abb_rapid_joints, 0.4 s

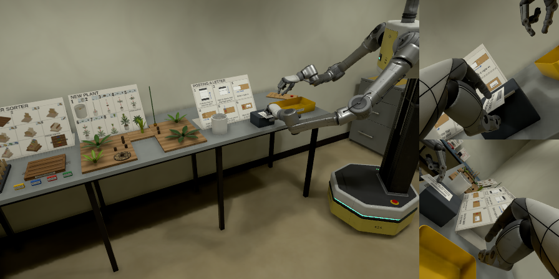R joints 33 26 -52 102 -9 -55 43, 692 -41 906, 50 0 -87, 77 47 44, 8, tips 16 33 134, 17 67 135, 7 47 80, -11 43 71. L joints 33 33 -34 48 -36 44 72, 757 214 840, 40 -53 -74, -45 59 -67, 20, tips 14 -25 134, 16 -76 135, 7 -47 81, -11 -43 72. Torso joints 761. Base. Camera 711 1820 1530, 23 -85 -47, -97 -24 -5
T_ROB_R: MoveAbsJ [32.8,25.9,-51.9,102.0,-8.7,-54.8,42.6], vmax, fine, tool0;
T_ROB_R: g_MoveTo 7.9;
T_ROB_R: Set_thumb [15.7,33.1,134.3];
T_ROB_R: Set_index [16.5,67.1,135.2];
T_ROB_R: Set_middle [6.9,47.2,80.2];
T_ROB_R: Set_ring [-10.8,43.1,71.4];
T_ROB_L: MoveAbsJ [33.2,33.0,-33.9,48.5,-36.2,44.1,72.4], vmax, fine, tool0;
T_ROB_L: g_MoveTo 20.2;
T_ROB_L: Set_thumb [14.4,-25.0,134.0];
T_ROB_L: Set_index [16.2,-76.0,135.2];
T_ROB_L: Set_middle [6.7,-46.9,80.5];
T_ROB_L: Set_ring [-10.8,-43.2,71.6];
Set_torso [761.2];
Set_base [0.0,0.0,0.0];

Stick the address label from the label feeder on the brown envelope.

T_ROB_R: g_MoveTo 8.1;
T_ROB_R: Set_thumb [15.4,33.1,134.1];
T_ROB_R: Set_index [16.2,67.7,135.3];
T_ROB_R: Set_middle [6.8,47.0,80.4];
T_ROB_R: Set_ring [-10.8,43.2,71.7];
T_ROB_L: MoveAbsJ [33.1,33.0,-33.8,48.6,-36.2,44.1,72.2], vmax, fine, tool0;
T_ROB_L: g_MoveTo 10.9;
T_ROB_L: Set_thumb [15.9,-31.7,134.0];
T_ROB_L: Set_index [16.3,-69.5,135.3];
T_ROB_L: Set_middle [6.6,-47.3,80.4];
T_ROB_L: Set_ring [-10.8,-43.2,71.2];
Set_base [0.0,0.1,0.0];
